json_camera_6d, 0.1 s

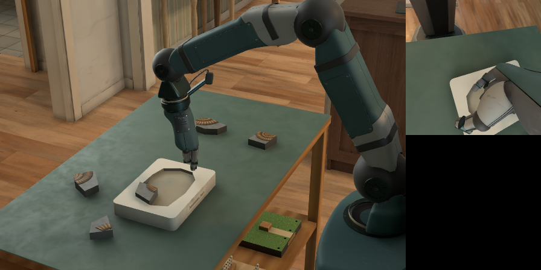R -29 41 1608, 5 47 88, 16 87 -47, 41, tips 15 9 125, 15 85 126, 6 44 74. Base. Camera 882, -2 -88 -47
{"arm": {"position": [-0.029, 0.041, 1.608], "rotation": [0.986, -0.163, 0.028, 0.157, 0.866, -0.474], "gripper": 0.041, "thumb": [0.015, 0.009, 0.125], "index": [0.015, 0.085, 0.126], "middle": [0.006, 0.044, 0.074]}, "base": [0.000, 0.000, 0.000]}

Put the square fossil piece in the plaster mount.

{"arm": {"position": [0.010, 0.022, 1.643], "rotation": [0.951, 0.167, -0.259, -0.257, 0.894, -0.367], "gripper": 0.041, "thumb": [0.015, 0.009, 0.125], "index": [0.015, 0.086, 0.126], "middle": [0.006, 0.043, 0.074]}, "base": [0.000, 0.000, 0.000]}
